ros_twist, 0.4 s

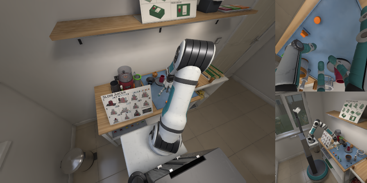R 451 -325 146, 2 -20 -98, 99 -10 4, 43, tips 0 -32 147, 112 -36 129, 16 23 147, -17 23 147, -112 -37 130. Base. Head -20 52. Camera 13 160 857, 58 -21 -79, -34 -94 0

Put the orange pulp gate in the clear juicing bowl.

twist: {linear: {x: -0.137, y: -0.119, z: -0.120}, angular: {x: -0.10, y: 0.09, z: 0.20}}
gripper: {position: 0.030}
thumb: {thumb_x: 0.000, thumb_y: 0.012, thumb_z: -0.008}
index: {index_x: -0.002, index_y: 0.002, index_z: 0.004}
middle: {middle_x: -0.010, middle_y: -0.016, middle_z: -0.007}
ring: {ring_x: 0.011, ring_y: -0.015, ring_z: -0.007}
little: {little_x: 0.004, little_y: 0.000, little_z: 0.001}
cmd_vel: {linear: {x: 0.000, y: 0.000}, angular: {z: 0.000}}
head: {pan: 0.00, tilt: 0.00}
